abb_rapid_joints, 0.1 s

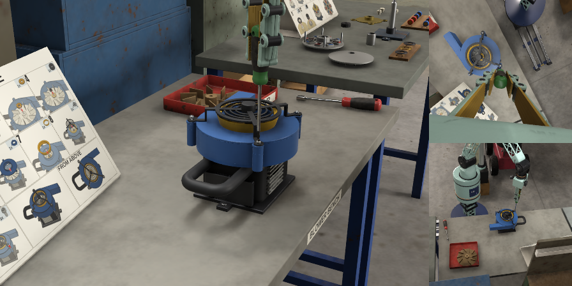R joints -6 22 106 0 52 163, 710 67 320, 0 0 -100, -39 92 0, 30. Torso joints 104. Base. Camera 817 1106 603, -3 -92 -40, -100 3 0
MoveAbsJ [-5.6,22.3,106.2,0.2,51.6,162.6], vmax, fine, tool0;
g_MoveTo 30.2;
Set_torso [103.6];
Set_base [0.0,0.0,0.0];

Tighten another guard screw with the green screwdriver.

MoveAbsJ [-5.6,22.3,106.2,0.2,51.7,142.2], vmax, fine, tool0;
g_MoveTo 0.0;
Set_base [-0.1,0.1,0.0];
